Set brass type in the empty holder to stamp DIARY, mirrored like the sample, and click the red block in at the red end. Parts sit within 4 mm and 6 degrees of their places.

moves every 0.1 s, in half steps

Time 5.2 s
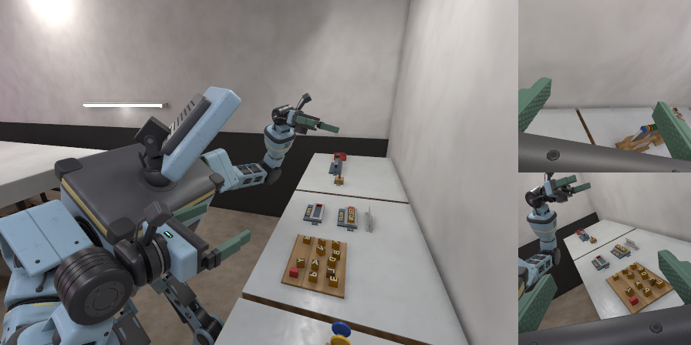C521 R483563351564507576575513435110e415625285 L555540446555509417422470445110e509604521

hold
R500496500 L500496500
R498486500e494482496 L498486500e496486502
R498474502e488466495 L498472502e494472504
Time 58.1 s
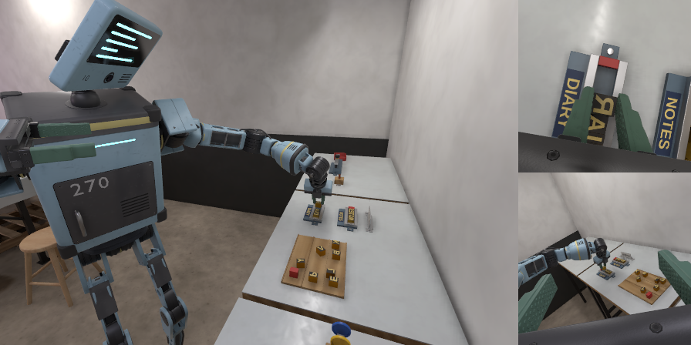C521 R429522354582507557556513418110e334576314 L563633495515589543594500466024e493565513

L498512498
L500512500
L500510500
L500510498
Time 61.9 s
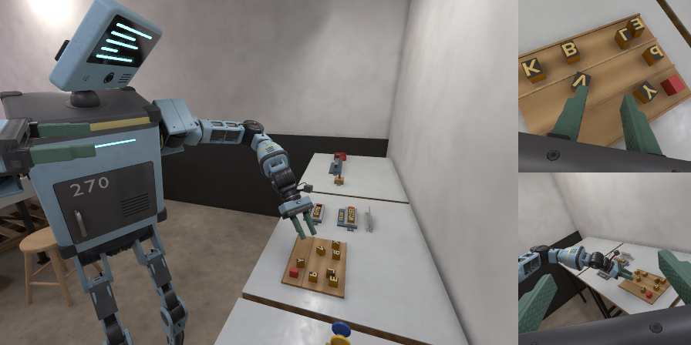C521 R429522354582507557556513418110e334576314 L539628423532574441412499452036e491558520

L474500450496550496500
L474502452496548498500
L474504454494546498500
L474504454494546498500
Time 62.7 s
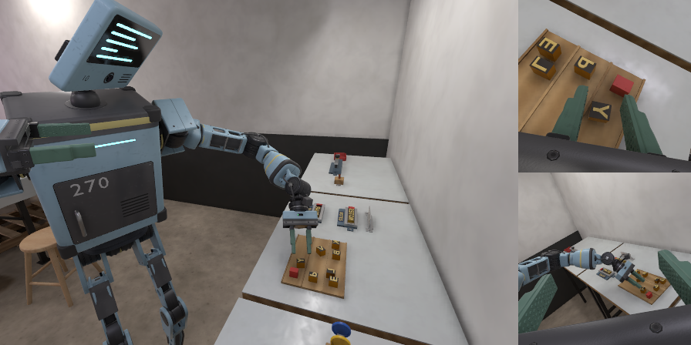C521 R429522354582507557556513418110e334576314 L530631406495569428400499507036e494569508

hold
hold
hold
L500516500
L500532500
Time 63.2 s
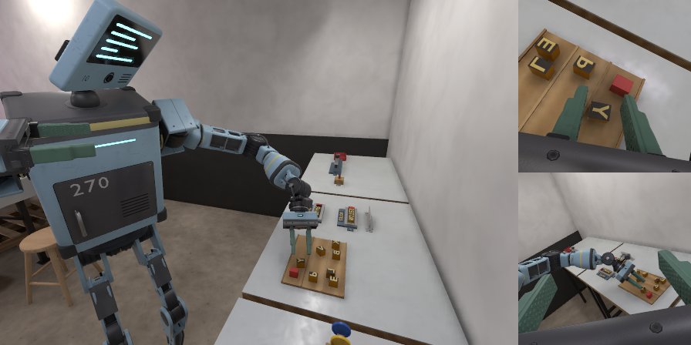C521 R429522354582507557556513418110e334576314 L530632406495569428400500507036e494570508

L498536500
L500526500500500498500
L500518500
L500512498
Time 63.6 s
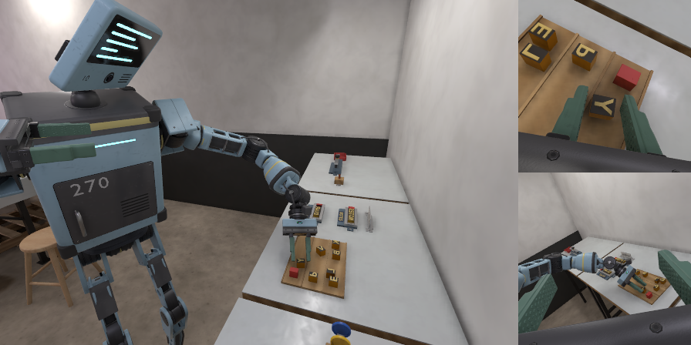C521 R429522354582507557556513418110e334576314 L530639406495569428400500507036e494573506

L500506500
hold
hold
L500500500500500500479
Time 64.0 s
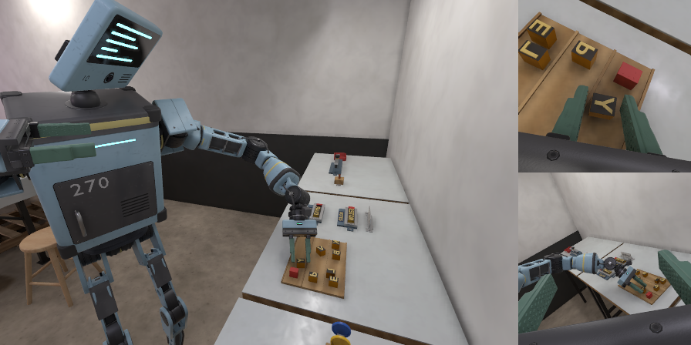C521 R429522354582507557556513418110e334576314 L530639406495569428400500507036e493573506

hold
hold
hold
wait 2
L500486500
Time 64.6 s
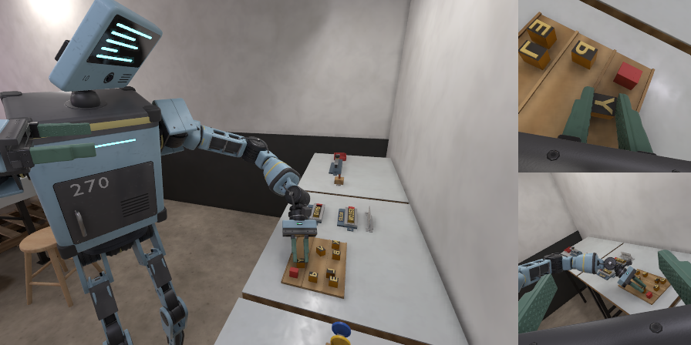C521 R429522354582507557556513418110e334576314 L530639406495569428400500507024e494573506

L500472500
L500458500
L500456502500498500500
L507454513500488500500
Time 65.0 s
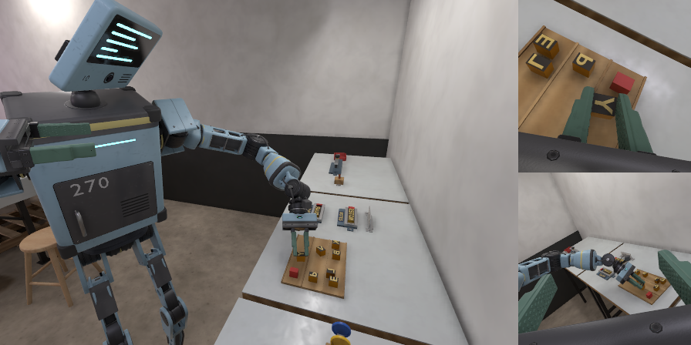C521 R429522354582507557556513418110e334576314 L530632407496569428400500506024e494569508

L516456525500476502500
L521468536500466502500
L523482542500458500500
L526490546500456500500
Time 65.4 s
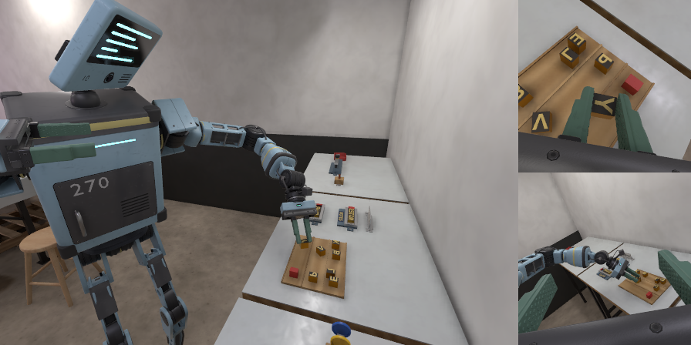C521 R429522354582507557556513418110e334576314 L534625414513570430402500482024e493561516

L524492546498456500500
L524496544498458502500
L522498544500458502500
L524498546500458500500
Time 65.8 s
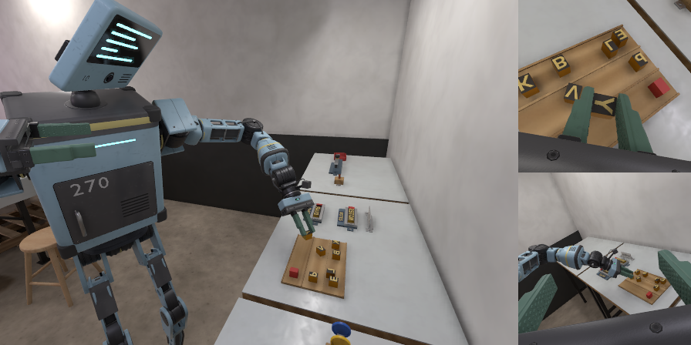C521 R429522354582507557556513418110e334576314 L539624423534570437412500452024e490555522

L526500552500454500500
L529500558500448502500
L531500562500444500500
L536500573500434500500
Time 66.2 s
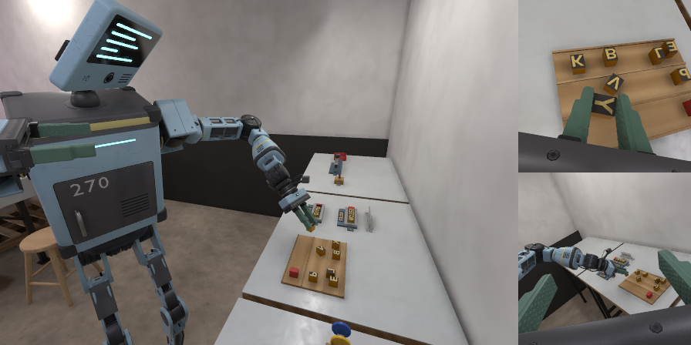C521 R429522354582507557556513418110e334576314 L545624436555570454435500424024e488552525

L539500583498426500500
L537500589498422500500
L533500592500422500500
L533500592500422502500
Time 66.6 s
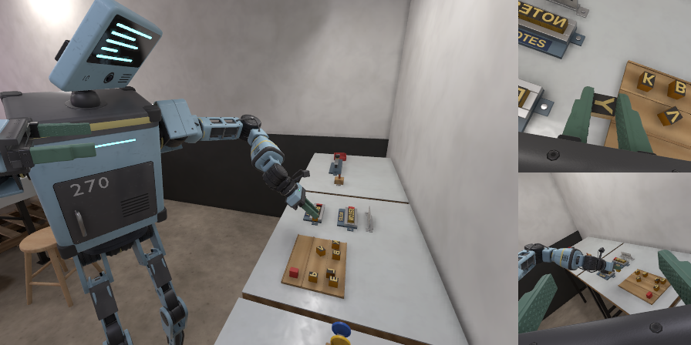C521 R429522354582507557556513418110e334576314 L553624455572569490486500401024e488553525

L531502592500422502500
L530502592500422502500
L526502592500422502500e512524475
L523502590500422502500e514524471
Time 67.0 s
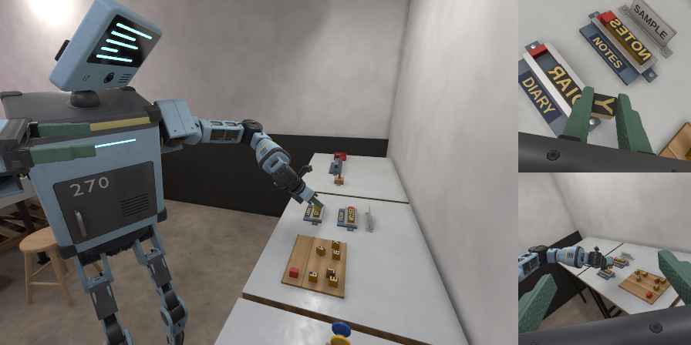C521 R429522354582507557556513418110e334576314 L559624475565570530542500409024e490558522

L523504586500422500500e514526469
L519510583500426500500e513532465
L516514575500432502500
L513520563500442502500
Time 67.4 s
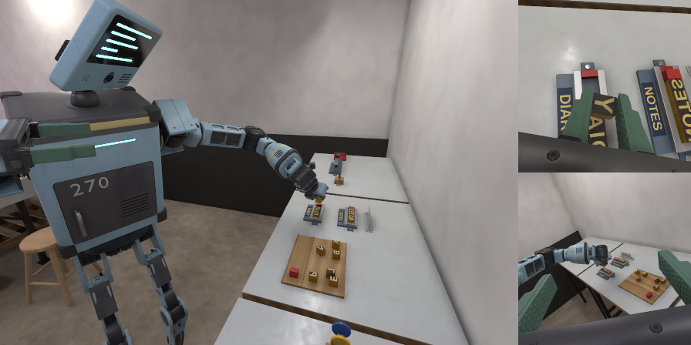C521 R429522354582507557556513418110e334576314 L564625493540570560584500445024e493564514

L510530547500456500500
L506530528500474500500
L503526512500488500500
L502514504
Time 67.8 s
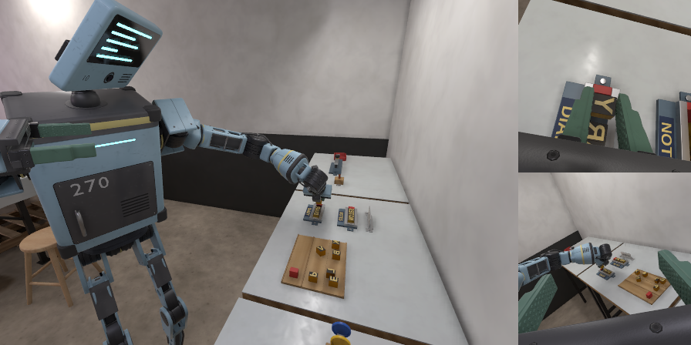C521 R429522354582507557556513418110e334576314 L565631500525570567594500466024e494569508

hold
hold
hold
L498504498
L498508498
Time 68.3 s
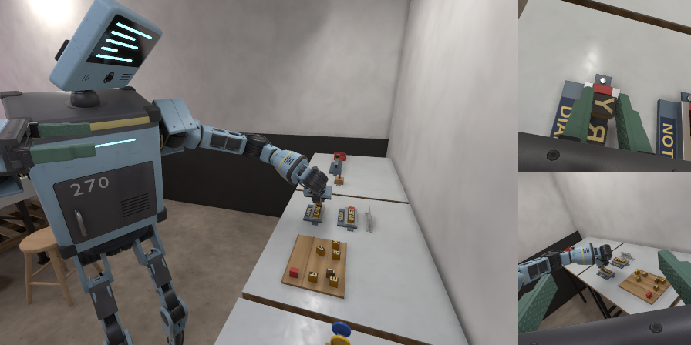C521 R429522354582507557556513418110e334576314 L565632500525570567594500466024e494570508

L500510498
L500510498
L500512498
L500512500
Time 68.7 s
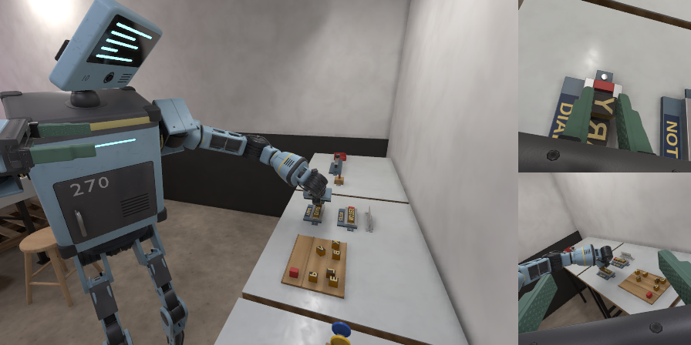C521 R429522354582507557556513418110e334576314 L565635499525570567594500465024e494571507

L500510500
L500510498
L498510496
L498510496
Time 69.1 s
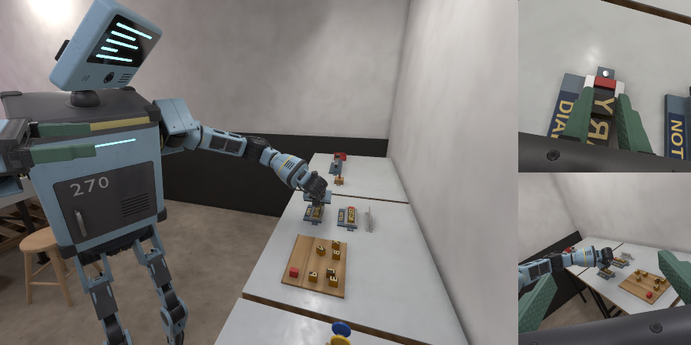C521 R429522354582507557556513418110e334576314 L565637499525570567594500466024e494572506

L500510496
L500510496
L500508498
L500504498500500500512
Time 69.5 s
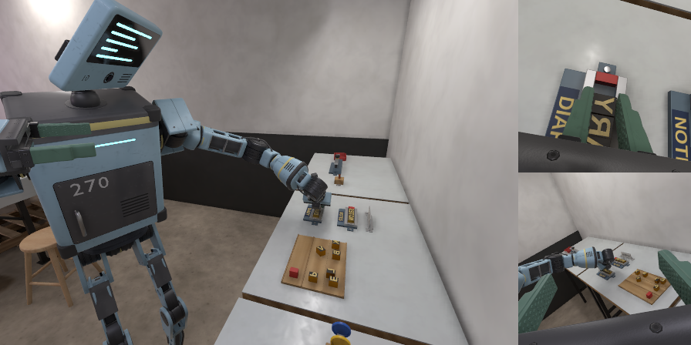C521 R429522354582507557556513418110e334576314 L565639499525569568594500466024e494573505

hold
hold
hold
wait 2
L498488500
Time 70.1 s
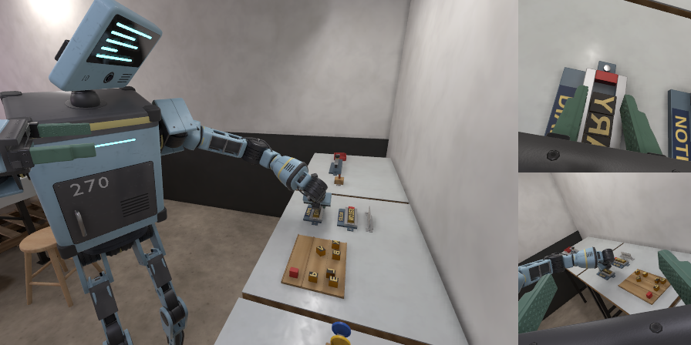C521 R429522354582507557556513418110e334576314 L565639498525569568594500465036e494573505

L498474498
L499460488498510500500
L494456474498526500500
L488462451500546500500
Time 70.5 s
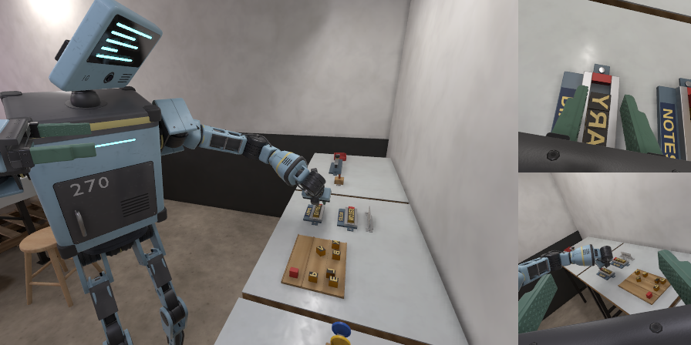C521 R429522354582507557556513418110e334576314 L564632495531570564590500457036e494569510

L482474429498562500500
L477488416498572502500
L475494414498576502500
L475500412498576502500
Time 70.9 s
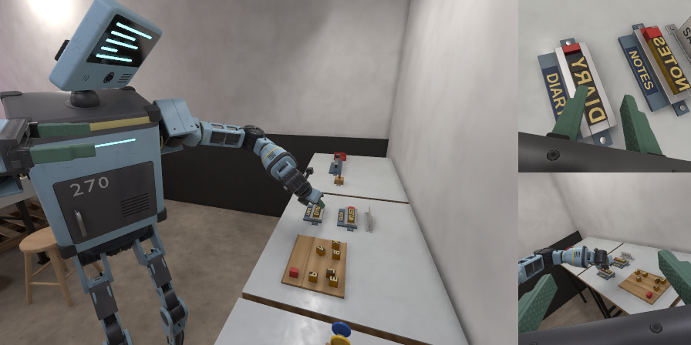C521 R429522354582507557556513418110e334576314 L560628478557571541558500418036e491562518

L473500410498576502500
L470502408498576504500
L470500408500578504500
L469500410500578502500
